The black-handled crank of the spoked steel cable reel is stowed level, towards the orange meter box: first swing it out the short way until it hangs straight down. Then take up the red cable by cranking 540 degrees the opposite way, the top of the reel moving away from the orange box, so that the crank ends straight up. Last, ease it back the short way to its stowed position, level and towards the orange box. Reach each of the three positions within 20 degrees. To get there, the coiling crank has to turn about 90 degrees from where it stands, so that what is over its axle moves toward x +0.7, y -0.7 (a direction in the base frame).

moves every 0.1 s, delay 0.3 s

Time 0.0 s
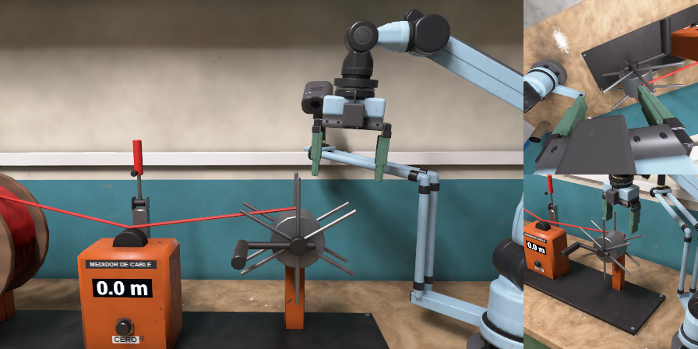C508 R535524412494600508402493518094

hold
R497500498500507502500
R493500494501517505495
R487500489501531508500
R483500485499543511492
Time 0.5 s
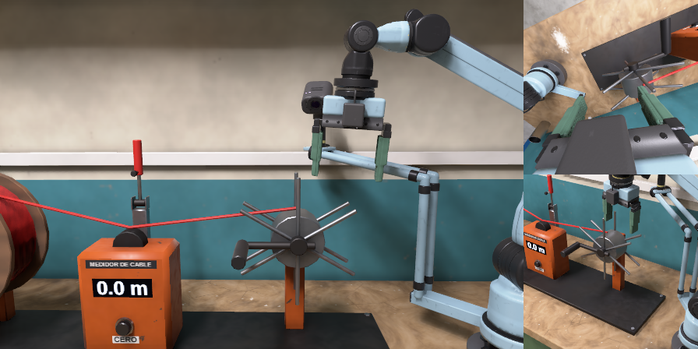C508 R535524412494600508402493519094

R480500483498552513500
R480501483496555515497
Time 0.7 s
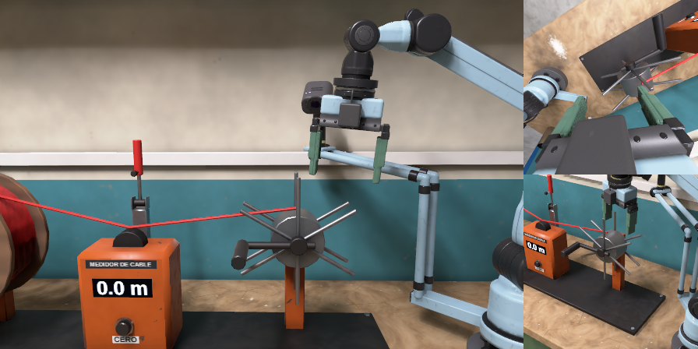C508 R534524410492599510406489533094

R479502484495555516500
R479503484493554517497
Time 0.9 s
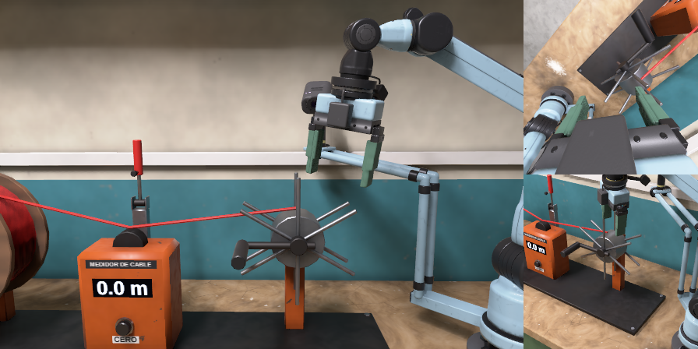C508 R530524407487598513422482560086

R478504484492554518500
R478505485491554519496
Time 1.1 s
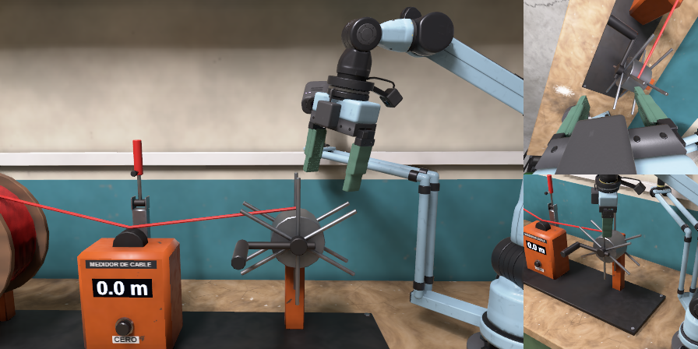C508 R526524404483597516451478584083

R478507487489553519500
R478508488488552520500
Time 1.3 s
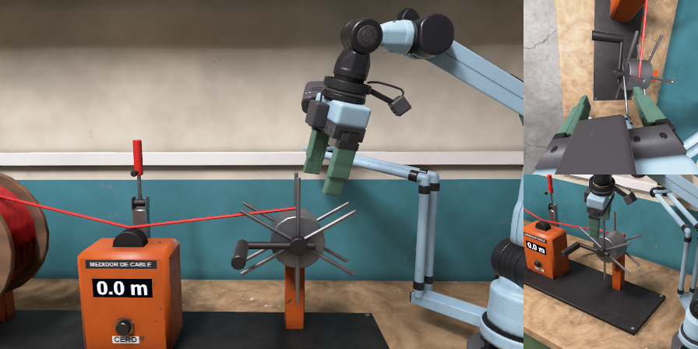C508 R522524401478596519487478597080

R478509489486552521500
R478510490485551522500
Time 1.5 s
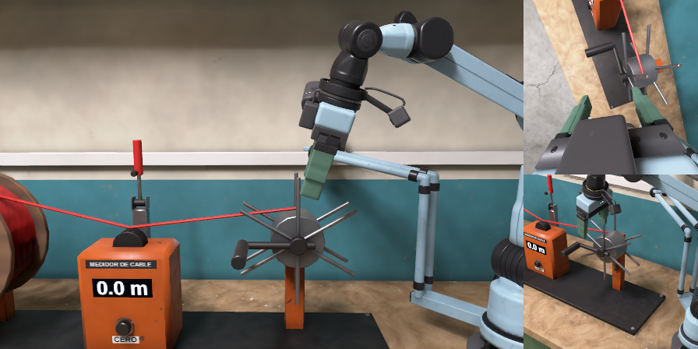C508 R518526398473594522525485596076

R477511493484551522500
R478513495483549523500
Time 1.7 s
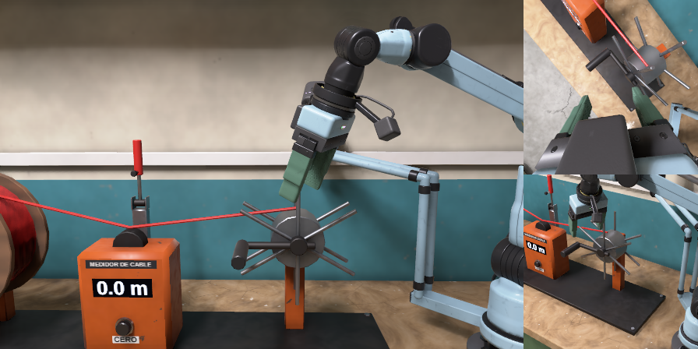C508 R513527396469592524557498582076

R479514498484543521500
R482514500487534518500
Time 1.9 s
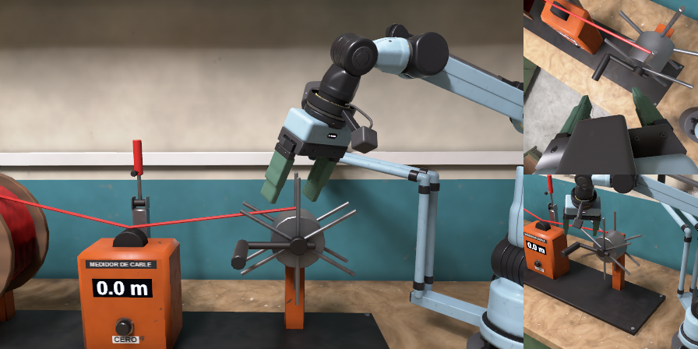C508 R509529394464589527581515557076

R484515503492522512500
R487518505496510506500
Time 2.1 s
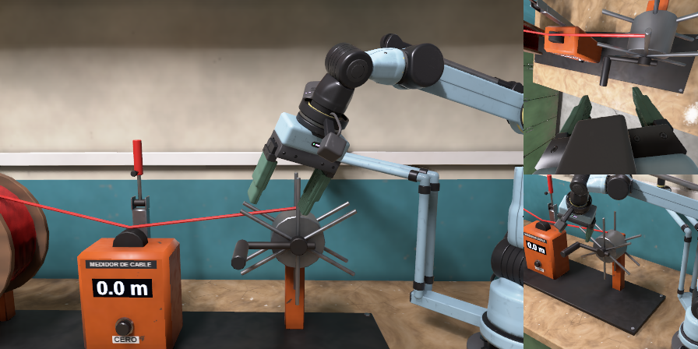C508 R504532393460587529591533526076

R490517506
R493513505
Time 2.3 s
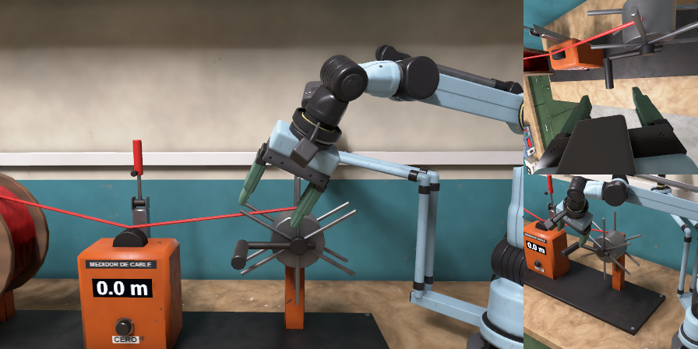C508 R501535393457584531589544504076

R496508503
hold
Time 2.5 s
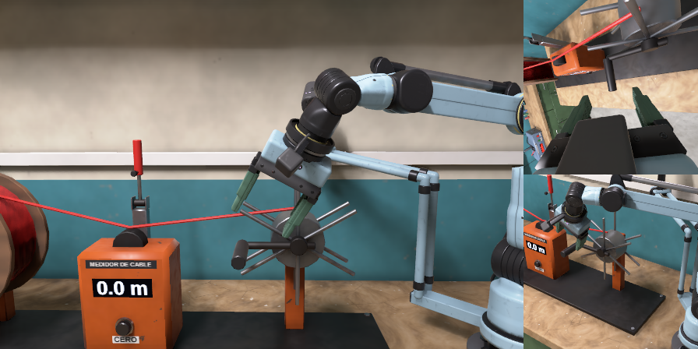C508 R498538394456584532588547499076

hold
R500500500
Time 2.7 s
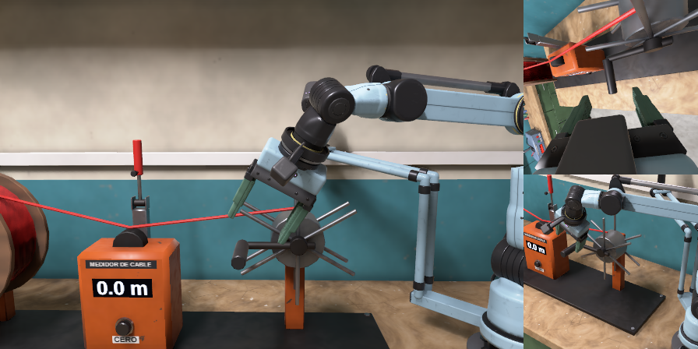C508 R497541395456584532588547499076

hold
R499503501500500500467
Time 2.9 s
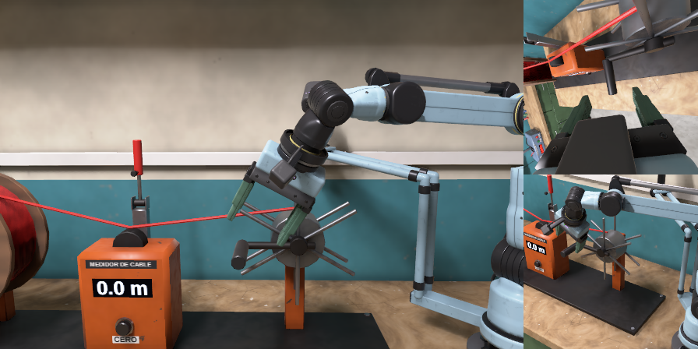C508 R497541395456584532588547499076

R493513505
R487526510500501500500
R481537514
R479542515
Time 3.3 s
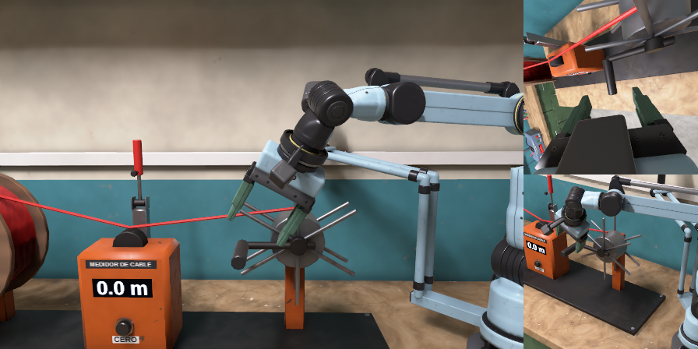C508 R497542395456584532588547499076

R480540515
R483533513
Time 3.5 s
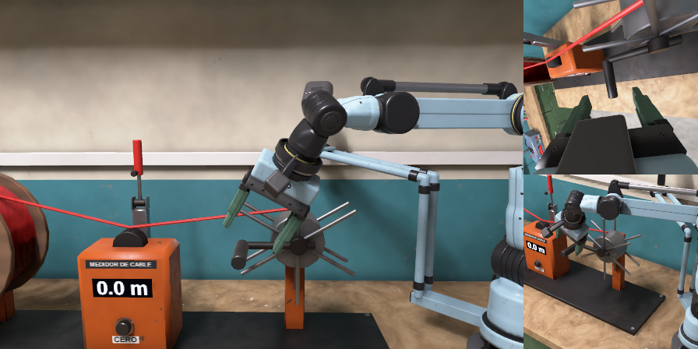C508 R494546397456584532588547499076

R487524510
R491516506
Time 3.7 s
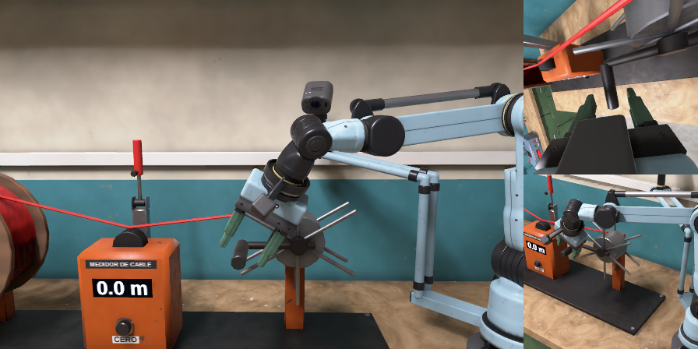C508 R490554400456584532588547498050

R496508503
hold
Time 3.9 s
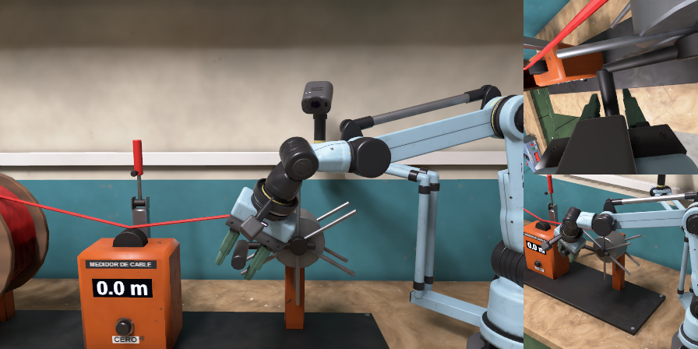C508 R487561403456584532588547498043

hold
R500500500500500500483
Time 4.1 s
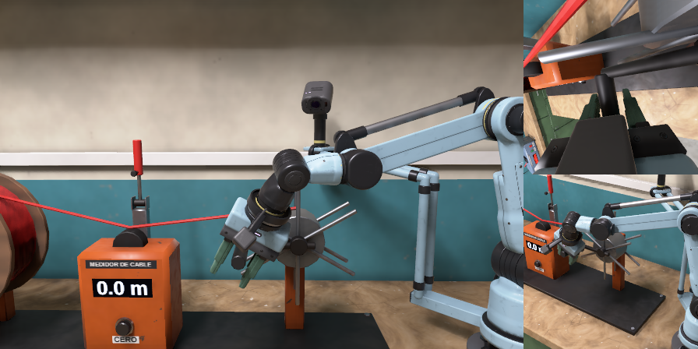C508 R485565404456584532588547498043

hold
hold
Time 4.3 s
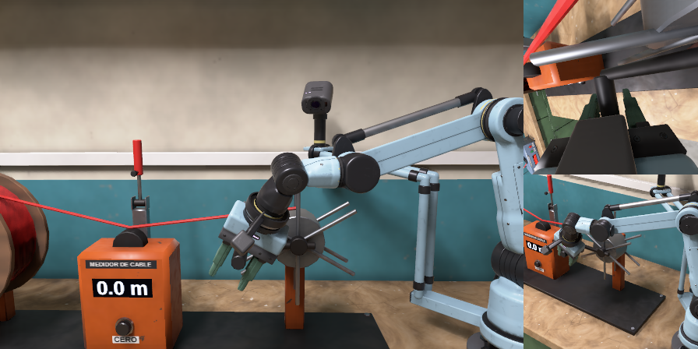C508 R484566404456584532588547498043

hold
hold
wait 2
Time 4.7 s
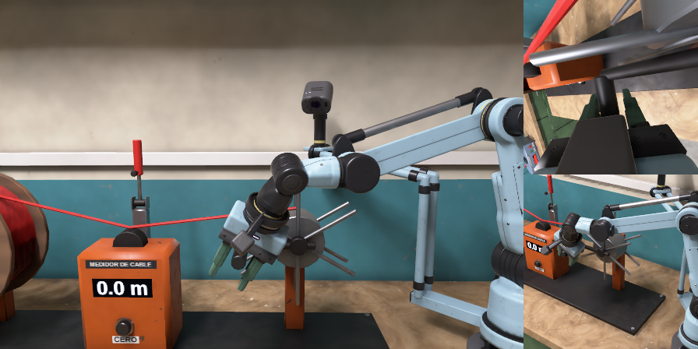C508 R484566404456584532588547498036

hold
R501510500
R502521500
R508535499500500499500
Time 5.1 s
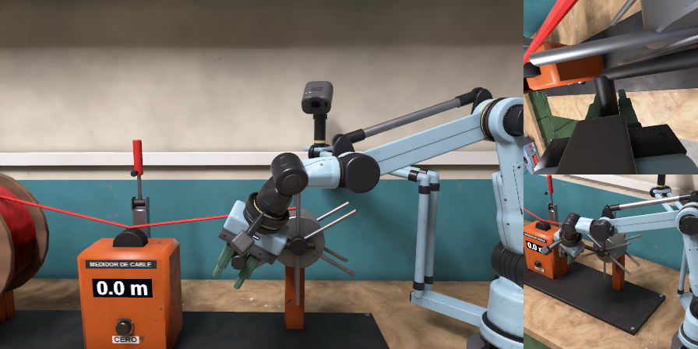C508 R484566404456584532588547498028

R515544499
R525545499500500498500
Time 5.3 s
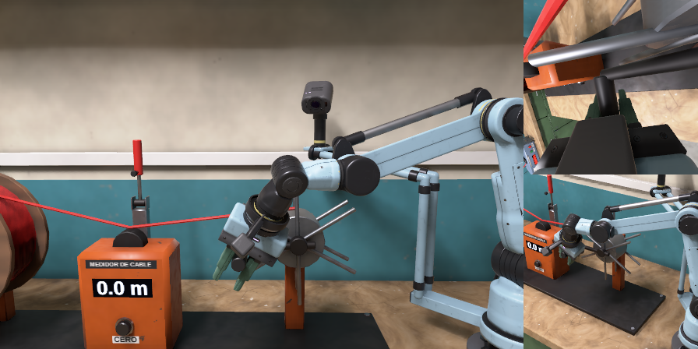C508 R484568404456584532588547498029

R534541499500500497500
R541532499500500497500
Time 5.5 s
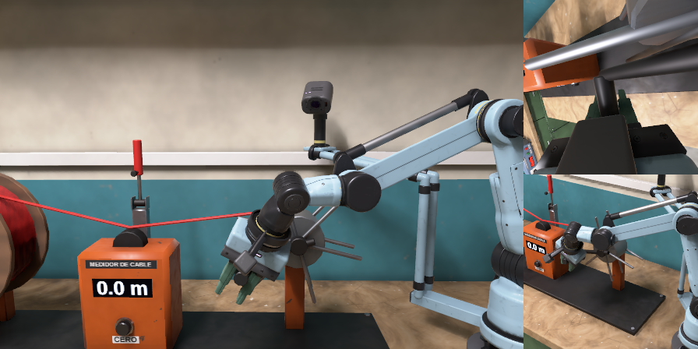C508 R486575404456584532589546498028

R545524499500500497500
R541514499500500497500
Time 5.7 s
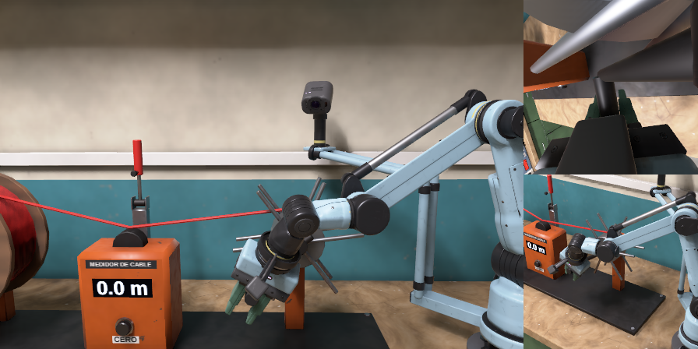C508 R491583404458585532589545499028

R532506499
R519501499499500499500
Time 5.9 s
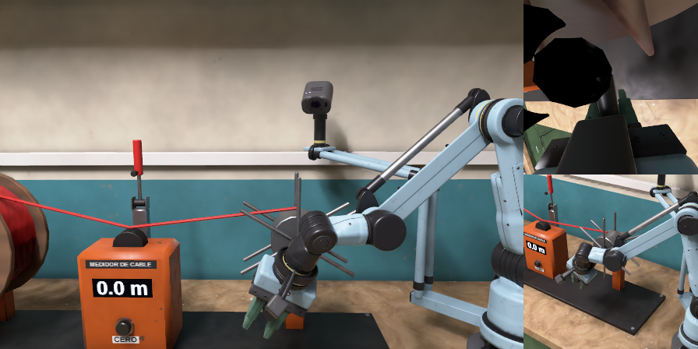C508 R499589404460586532590543499028

hold
R502500500500500500500
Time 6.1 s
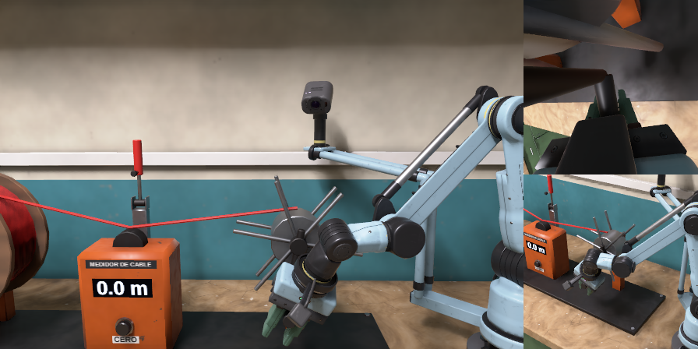C508 R507592404461586532591541499028

hold
hold
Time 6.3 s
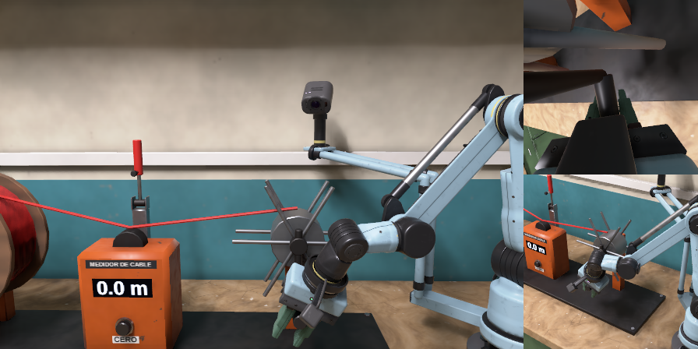C508 R510592404462587532591541498028

R490499500500500501500
R479497500500500502500
R464491501500500503500
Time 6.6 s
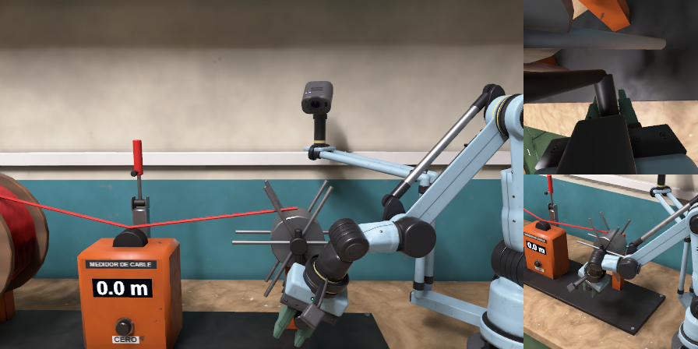C508 R510592404462587532592540498028

R456483501500500504500
R456473501500500504500
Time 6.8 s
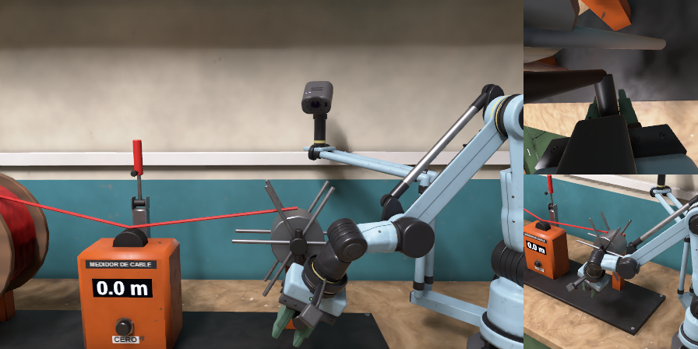C508 R508592404462587532591541498028

R461466501500500503500
R469458501500500502500
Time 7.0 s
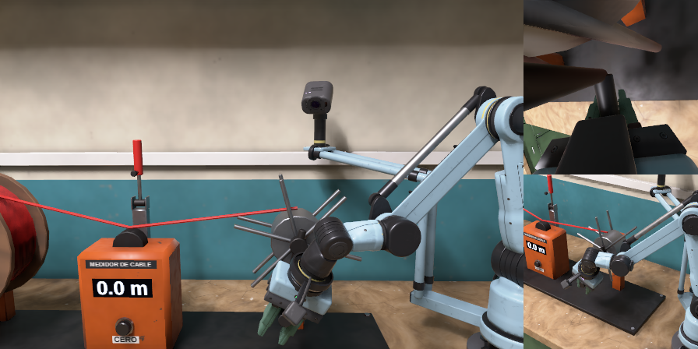C508 R501590404460586532590543498028

R477453501
R488448501
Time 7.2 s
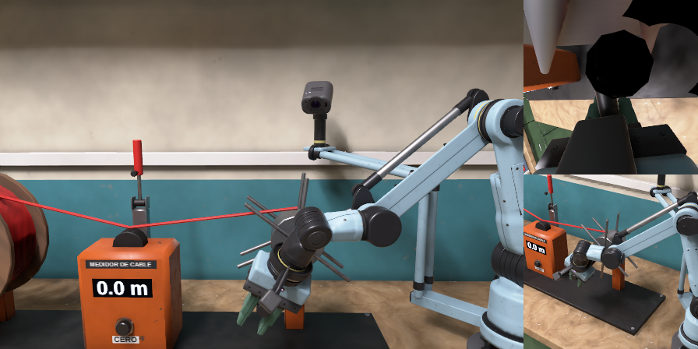C508 R492585404458585532589545498028

R498447500
R509448500
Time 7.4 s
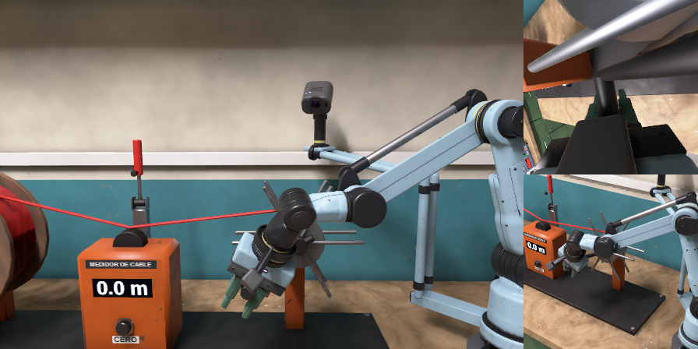C508 R487576404456584532589546498028

R518450499500500499500
R528454499500500498500
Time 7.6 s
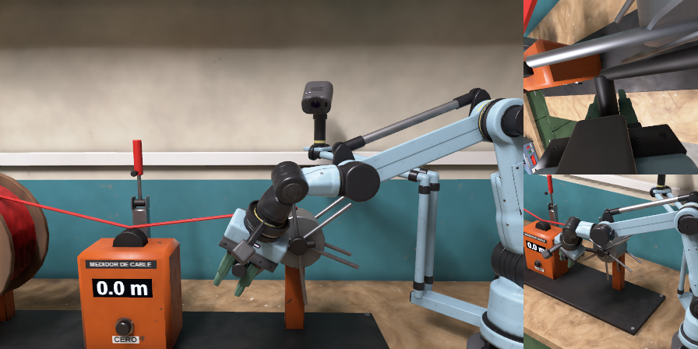C508 R485566404456584532588547498028

R536459499500500497500
R543468499500500496500
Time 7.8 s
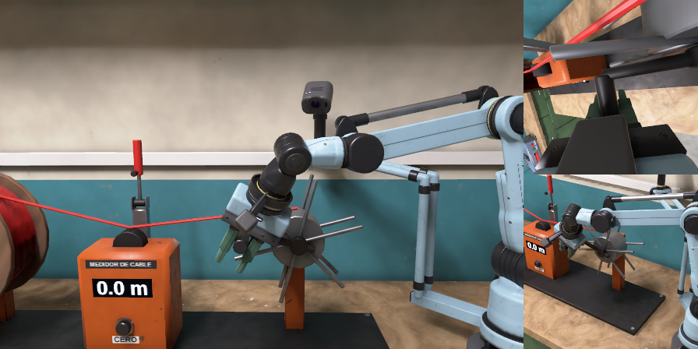C508 R486556404456584532588547499028

R548475499500500496500
R551485498500500496500
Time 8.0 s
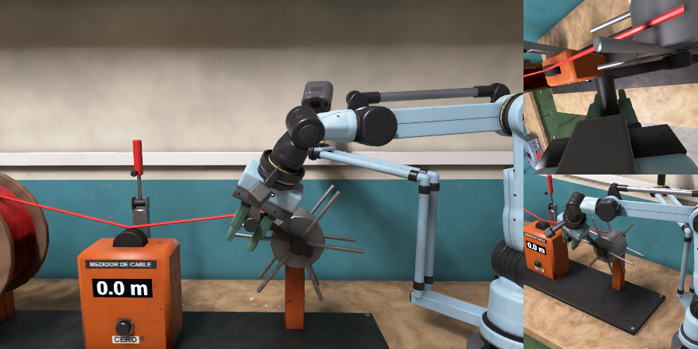C508 R492547404457585532589545498028

R552494498500500496500
R551505498500500495500
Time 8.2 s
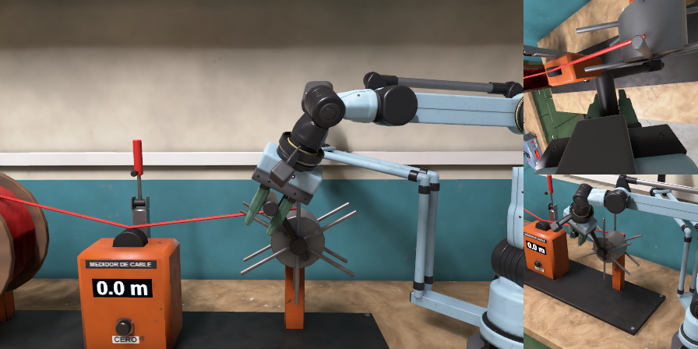C508 R501541404459586532590543499028

R550516498500500495500
R545527499500500496500
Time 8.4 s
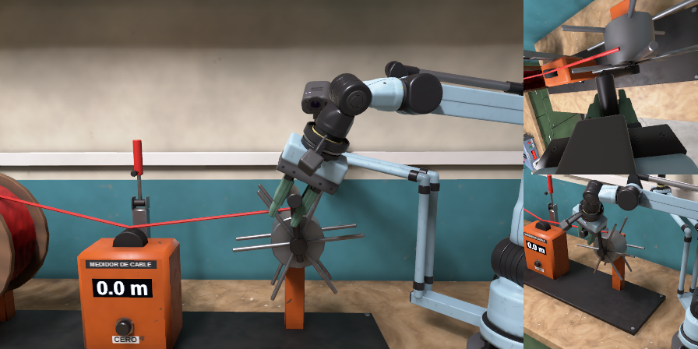C508 R510539404461586532591542499028

R539535499500500497500
R530543499500500497500
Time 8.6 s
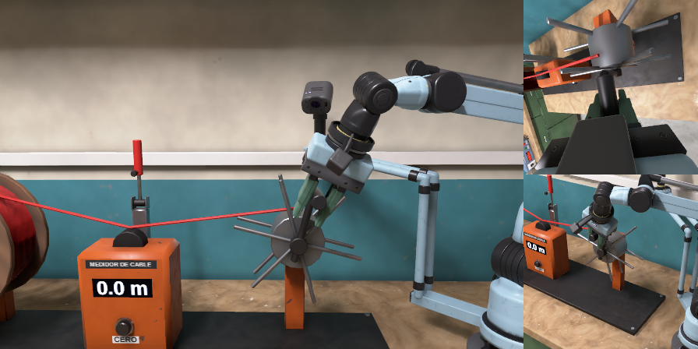C508 R520540404464588532592539499028

R522548499500500497500
R512551500
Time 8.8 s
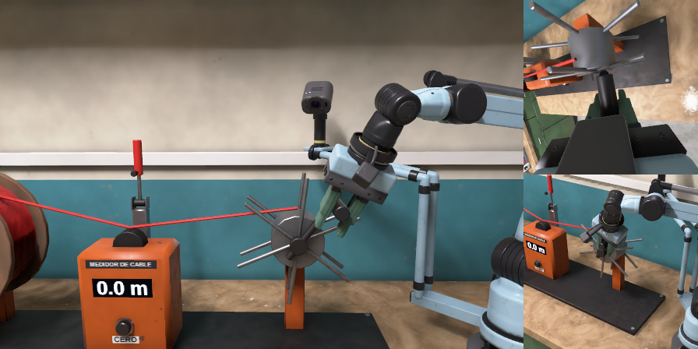C508 R529545403465588531593537499028

R503553500
R492553500500500500500
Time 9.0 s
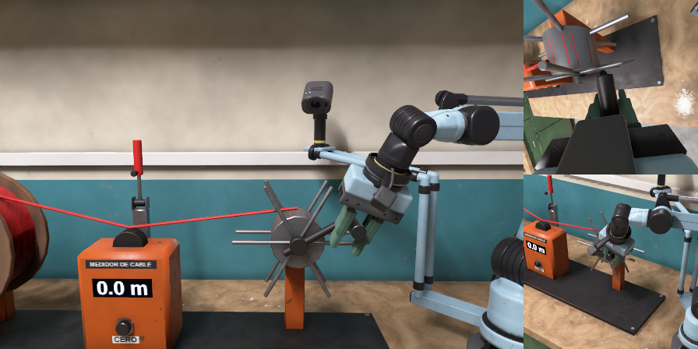C508 R534554403467589532593536498028

R482550500
R473546501500500501500
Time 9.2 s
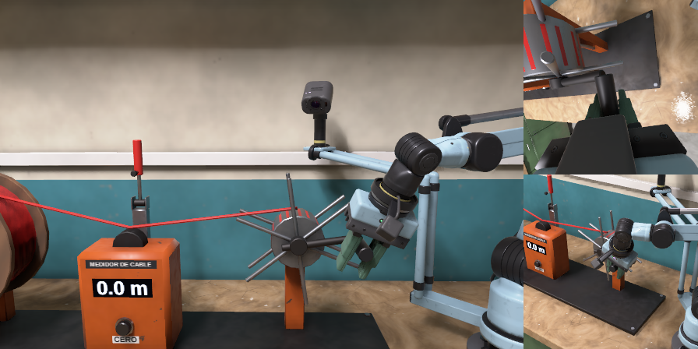C508 R536564403467589532594535498028

R465540501500500502500
R457532501500500503500
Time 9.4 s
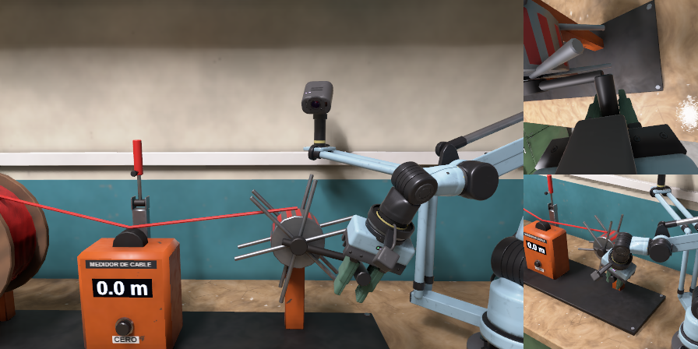C508 R535574403467589532594535498028

R452524501500500503500
R449514501500500504500
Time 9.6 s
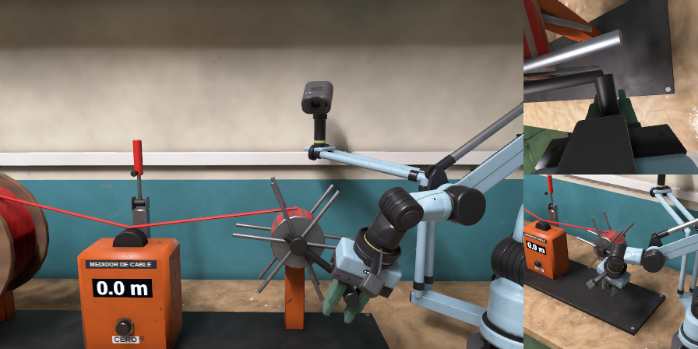C508 R529583403466589532593536498028

R447504501500500504500
R447492501500500504500
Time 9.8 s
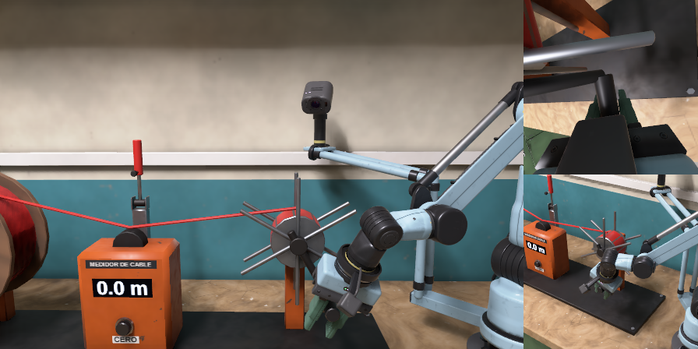C508 R521589404465588532593538498028

R450484501500500504500
R455473501500500504500
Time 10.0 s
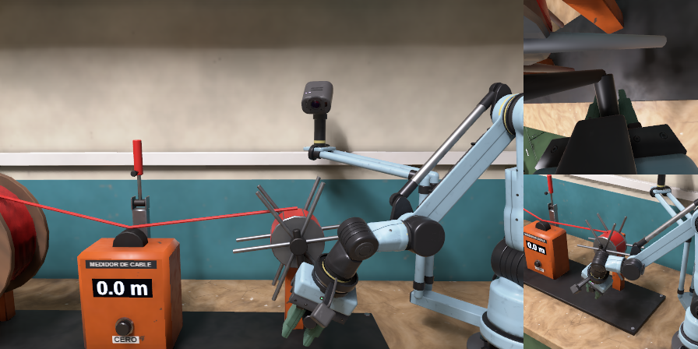C508 R511592404462587532591540498028

R461464501500500503500
R470458501
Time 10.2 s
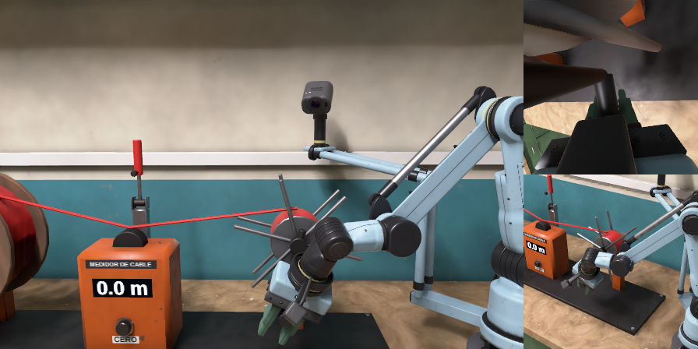C508 R501590404460586532590543498028

R478453501500500501500
R489449500
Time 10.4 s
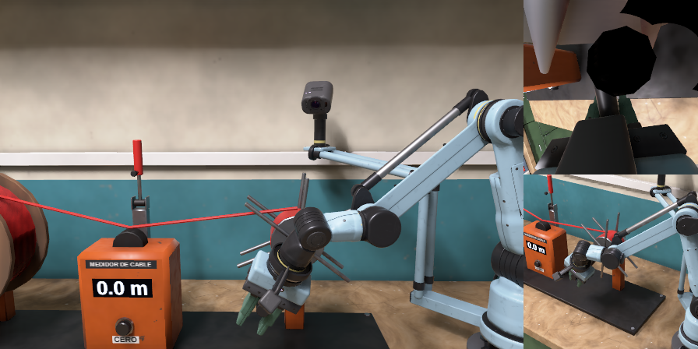C508 R492585404457585532589545498028

R498446500
R510447500
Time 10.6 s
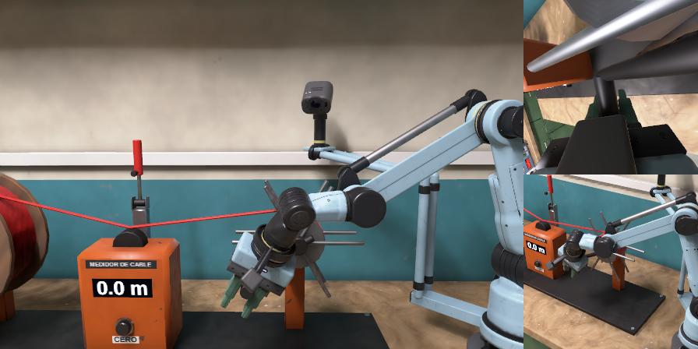C508 R487576404457584532589546498028

R519450499500500499500
R528454499500500498500
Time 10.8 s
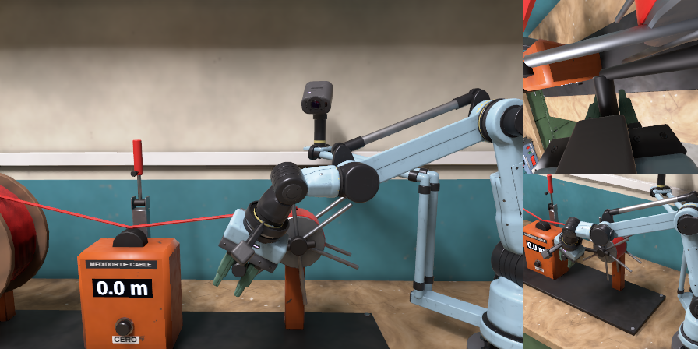C508 R484566404456584532588547498029

R536459499499500497500
R543467499499500497500
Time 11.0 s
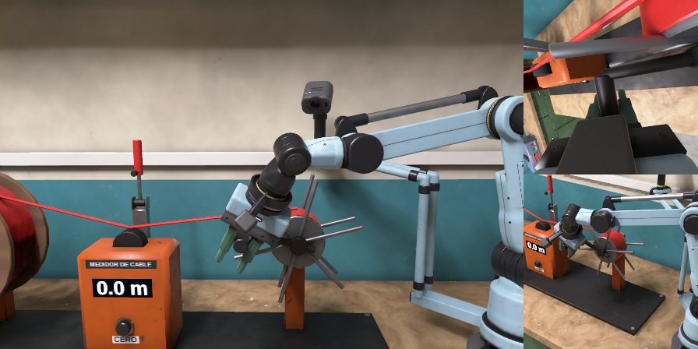C508 R486556404456584532588547498028

R545474499500500497500
R540484499500500497500
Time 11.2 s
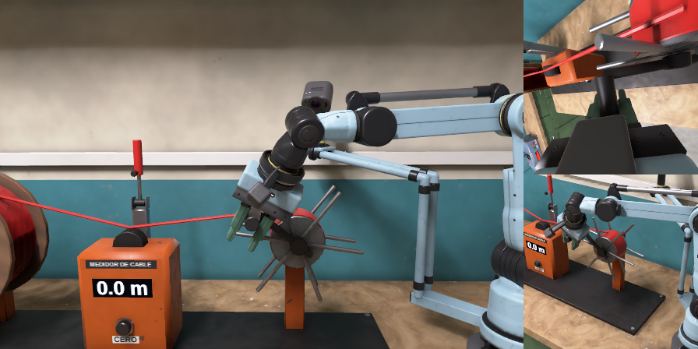C508 R492547404458585532589545498028

R531492499500500497500
R519497499
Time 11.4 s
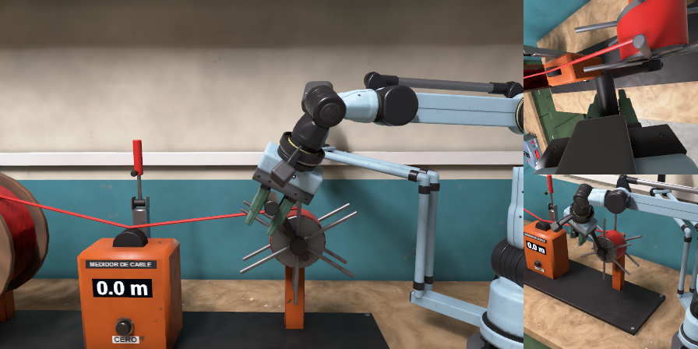C508 R501542404459586531590544498028

hold
hold
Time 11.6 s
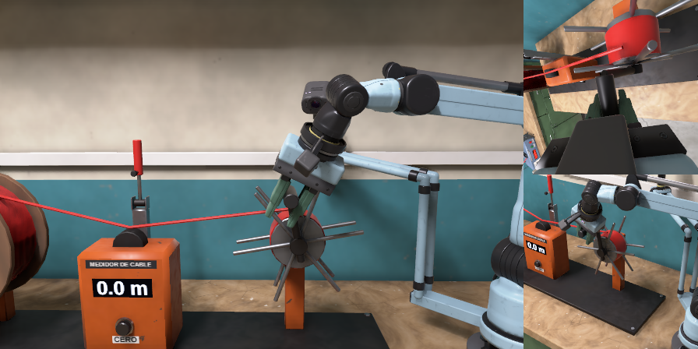C508 R508539404460586532591542499028

hold
R494500500
